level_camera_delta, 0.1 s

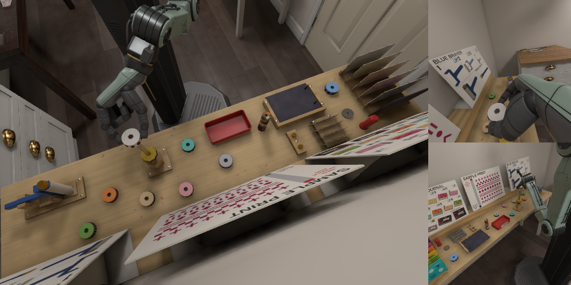R -238 495 215, 15 70 -70, -98 0 -21, 28, tips 20 23 149, 20 87 150, 8 54 76, -14 52 68. Base. Camera 740, -4 93 36, 100 4 0

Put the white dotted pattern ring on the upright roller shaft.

R500513500500500500485t502519496i502482496m500500500r500500500 B500500500
